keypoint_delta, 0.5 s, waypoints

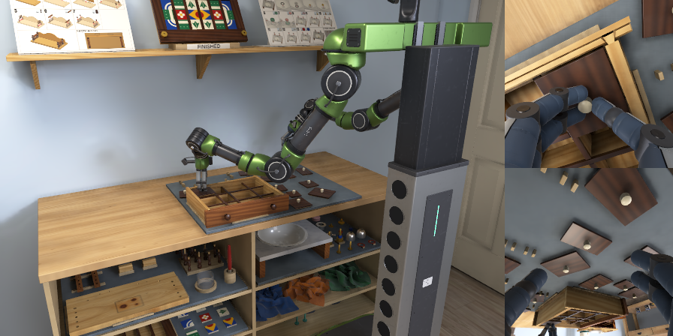R 202 585 2015, -19 87 -46, 92 -1 -39, 83, tips 0 -51 146, 12 49 147, -12 50 146. L -213 632 1607, -1 100 -2, 6 2 100, 3, tips 0 11 145, 12 -10 147, -12 -10 147. Base. Camera 723, 0 32 95, 100 1 0

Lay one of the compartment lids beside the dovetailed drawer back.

R500500500496500501504500498t500500500i500500500m500501501 L499505500501500515499500485t500507500i500492500m500493500 B500500500
